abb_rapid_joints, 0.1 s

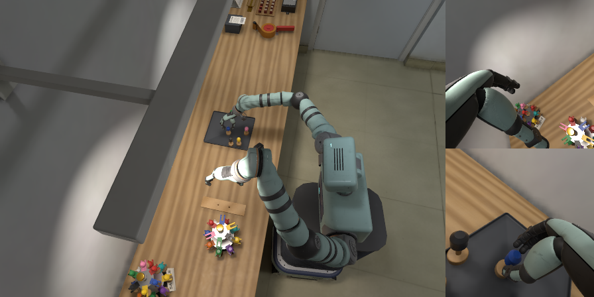R joints 41 79 -41 73 117 -48 9, 563 -474 65, -1 29 -96, 100 1 -1, 32, tips 12 17 104, 18 61 105, 3 62 105. L joints 151 46 -82 49 149 -131 85, 487 111 641, 0 0 -100, -100 0 0, 81, tips 13 10 103, 18 -89 104, 3 -90 105. Torso joints 224. Base. Camera 405 470 1498, 11 -49 -87, -99 -11 -6
T_ROB_R: MoveAbsJ [40.9,78.5,-41.0,72.9,117.3,-48.3,9.3], vmax, fine, tool0;
T_ROB_R: g_MoveTo 31.7;
T_ROB_R: Set_thumb [12.4,17.2,104.4];
T_ROB_R: Set_index [18.1,61.5,105.2];
T_ROB_R: Set_middle [2.9,61.5,105.2];
T_ROB_L: MoveAbsJ [150.6,45.7,-82.5,49.2,148.8,-130.5,84.6], vmax, fine, tool0;
T_ROB_L: g_MoveTo 80.6;
T_ROB_L: Set_thumb [12.7,10.3,103.3];
T_ROB_L: Set_index [17.8,-89.0,104.3];
T_ROB_L: Set_middle [3.4,-89.5,105.2];
Set_torso [223.9];
Set_base [0.0,0.0,0.0];

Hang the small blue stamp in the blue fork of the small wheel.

T_ROB_R: MoveAbsJ [40.8,78.1,-41.0,72.7,117.0,-48.0,9.0], vmax, fine, tool0;
T_ROB_R: g_MoveTo 32.0;
T_ROB_R: Set_thumb [12.7,17.5,104.5];
T_ROB_R: Set_middle [2.9,60.7,105.2];
T_ROB_L: MoveAbsJ [150.6,45.7,-82.5,49.3,148.9,-130.5,84.6], vmax, fine, tool0;
